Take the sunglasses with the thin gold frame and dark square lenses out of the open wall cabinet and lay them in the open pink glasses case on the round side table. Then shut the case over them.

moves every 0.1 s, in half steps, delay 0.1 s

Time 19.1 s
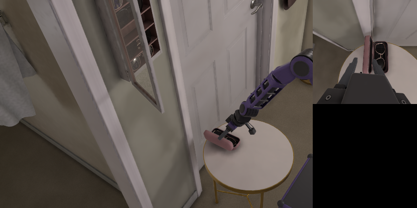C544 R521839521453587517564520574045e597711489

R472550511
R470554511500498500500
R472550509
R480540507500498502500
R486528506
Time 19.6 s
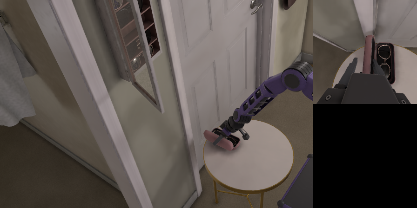C544 R514852523453587517563519575045e590725489

R494512506
hold
hold
R500500500500500500494
hold
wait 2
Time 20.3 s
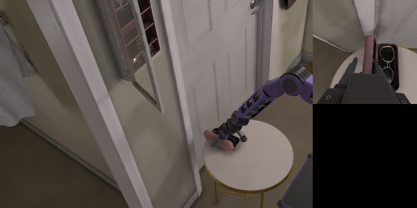C544 R512856524452586516562520576045e590729490

R500500500500500500494
hold
R500500500500500500494
hold
R500500500500500500494
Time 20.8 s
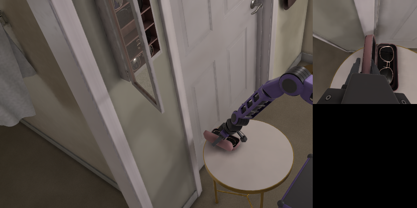C544 R512856524452586516562520576027e590729490

hold
R500500500500500500494
hold
R502500500500500500494
R502498500496500504500
